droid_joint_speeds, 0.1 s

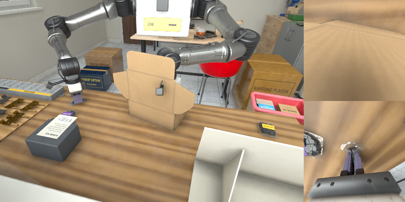R joints 61 59 -84 99 72 -74 95, 484 -359 16, 0 0 -100, -80 -60 0, 6. L joints 72 24 -86 91 74 -87 46, 534 68 91, -1 0 -100, -35 -94 0, 6. Torso joints 288. Base. Camera 1151 102 480, -83 -12 -54, -15 99 1

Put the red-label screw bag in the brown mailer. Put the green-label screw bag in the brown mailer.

[0.01, 0.00, 0.00, -0.01, 0.00, 0.00, -0.01, 0.95, -0.24, -0.08, -0.09, -0.24, -0.21, 0.23, -0.10, 0.95, 0.000, 0.000, 0.000, 0.00]
